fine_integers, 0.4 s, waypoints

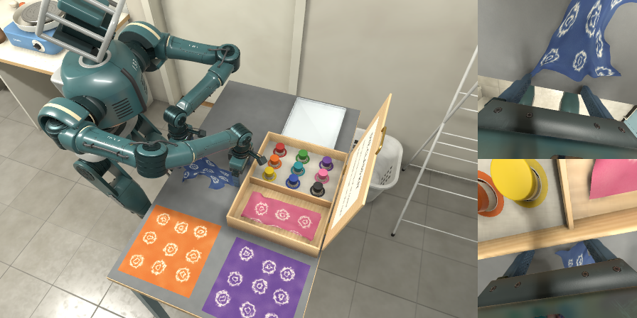R 517 0 17, -1 0 -100, 2 -100 0, 95. L 280 -1 19, -1 0 -100, 0 -100 0, 97. Base. Camera 844 -687 1091, -27 55 -79, 92 38 -5
51660,-11,1732,31380,254,-101,9541,27979,-136,1949,-31403,-68,162,9721,0,0,0

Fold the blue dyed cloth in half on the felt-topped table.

50619,-1704,6599,31401,419,-60,5541,27954,-18,3521,-31437,32,196,5721,-13,-16,-5
